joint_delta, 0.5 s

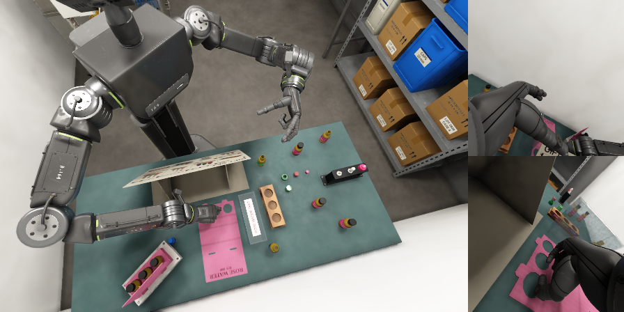R joints 75 64 -106 113 63 -29 12, 457 -195 15, 0 0 -100, 67 75 0, 14, tips 14 21 90, 14 57 92, 5 36 62, -8 34 56, -18 32 50. L joints 46 44 -25 116 92 -55 66, 493 74 361, -21 -94 -27, -98 21 5, 81, tips 13 11 103, 20 -89 104, 5 -89 105, -8 -34 56, -18 -32 50. Torso joints 809. Base. Camera 603 -211 853, -25 28 -93, 77 64 -1

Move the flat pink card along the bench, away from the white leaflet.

R472484498474477521507499t500500500i499500500m500500500r500500500l500500500 L500500500499500500500500t500500500i500500500m500500500r500500500l500500500 B500500500
